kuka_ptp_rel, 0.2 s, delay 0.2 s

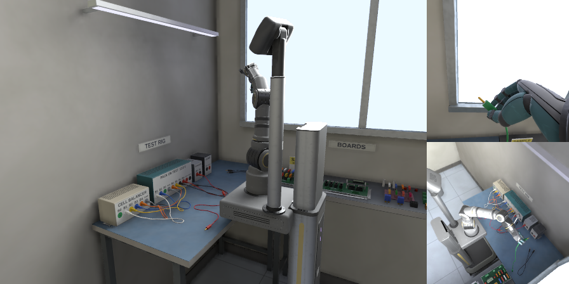R joints 120 4 66 68 -31 57 75, 285 -445 555, 50 -39 -78, -44 -88 16, 6, tips 13 30 104, 18 49 105, 4 48 104. Torso joints 578. Base. Camera -379 1133 625, 51 -83 -22, -86 -51 -2

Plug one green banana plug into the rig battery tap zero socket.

PTP_REL {A1 -2.29, A2 -1.97, A3 0.50, A4 2.75, A5 2.87, A6 4.22, A7 -0.58}
GRIP(0.0)
